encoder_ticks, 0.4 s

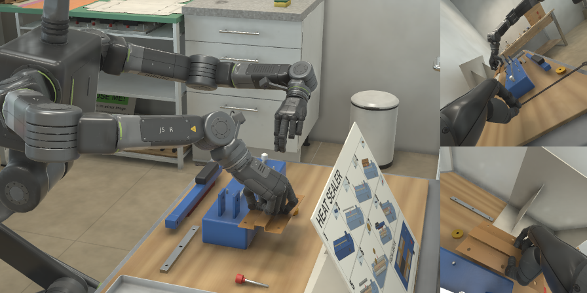R joints 115 56 -111 96 69 -50 63, 621 -289 91, 5 17 -98, 98 -18 2, 10, tips 18 29 106, 18 64 108, 7 45 62, -10 43 56, -22 42 51. L joints 81 26 -57 49 120 -87 -81, 603 119 69, -6 -37 -93, 15 91 -38, 0, tips 13 -42 124, 24 -48 125, 6 -53 125, -10 -42 60, -22 -41 54. Torso joints 173. Base. Camera 735 -1506 753, -16 91 -39, 98 17 -1
3360,2685,782,3138,2836,1474,2769,10,18,29,106,18,64,108,7,45,62,-10,43,56,-22,42,51,2967,2348,1396,2608,3412,1062,1122,0,13,-42,124,24,-48,125,6,-53,125,-10,-42,60,-22,-41,54,173,0,0,2048

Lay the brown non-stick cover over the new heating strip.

3412,2652,802,3204,2844,1394,2838,0,19,42,100,21,50,100,7,45,62,-11,43,55,-22,41,51,2967,2347,1396,2607,3412,1062,1121,0,14,-46,123,24,-49,125,6,-52,124,-10,-41,59,-21,-41,54,173,0,0,2048
